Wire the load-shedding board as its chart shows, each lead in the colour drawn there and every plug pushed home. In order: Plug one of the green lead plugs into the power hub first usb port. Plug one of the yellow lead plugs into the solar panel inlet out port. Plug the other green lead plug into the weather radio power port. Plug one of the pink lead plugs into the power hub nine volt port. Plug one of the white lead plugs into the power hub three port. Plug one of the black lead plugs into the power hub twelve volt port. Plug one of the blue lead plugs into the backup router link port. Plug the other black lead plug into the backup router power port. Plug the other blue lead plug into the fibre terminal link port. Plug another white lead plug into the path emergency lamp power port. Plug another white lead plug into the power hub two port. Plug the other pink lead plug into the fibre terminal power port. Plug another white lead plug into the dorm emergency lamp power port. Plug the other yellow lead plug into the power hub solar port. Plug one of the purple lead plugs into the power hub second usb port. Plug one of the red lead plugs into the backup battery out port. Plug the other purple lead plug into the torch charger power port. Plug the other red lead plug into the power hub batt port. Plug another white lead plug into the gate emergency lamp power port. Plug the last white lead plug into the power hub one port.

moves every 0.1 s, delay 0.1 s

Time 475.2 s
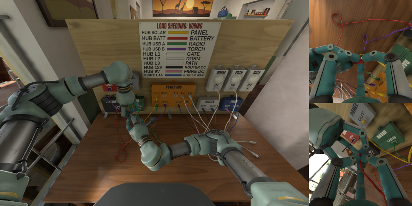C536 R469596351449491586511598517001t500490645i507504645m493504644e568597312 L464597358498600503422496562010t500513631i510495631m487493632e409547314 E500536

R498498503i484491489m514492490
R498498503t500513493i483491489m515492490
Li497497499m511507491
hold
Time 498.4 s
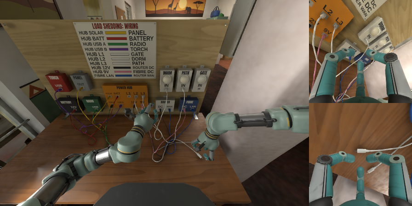C536 R568639326500600500490500599031t500477633i520512633m480511633e621547294 L496586357531500595516402494032t500524647i521488646m479488647e415617293 E500536

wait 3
R498498499 L498499499
hold
hold
L498498499
hold
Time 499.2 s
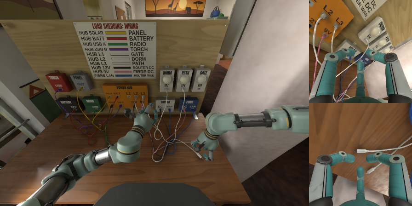C536 R567639326500600500490500599031t500477633i520512633m480511633e621547294 L496587357531500595516401494032t500524647i521488646m479488647e415616293 E500536

hold
hold
R496509496
R494519494501499501500 L499499499
R493527493
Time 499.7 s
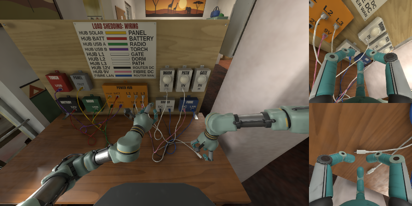C536 R566642325500600500490500599031t500477633i520512633m480511633e620549295 L496586357531500595516402494032t500524647i521488646m479488647e415616293 E500536

R495528494
R496524496
R498518497
hold
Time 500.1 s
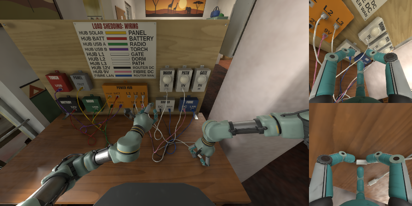C536 R565651324499600500489500599031t500477633i520512633m480511633e619555296 L496587357531500595516402494032t500524647i521488646m479488647e415616293 E500536

R499503499
hold
Rt500504500i496498500m504498500
hold
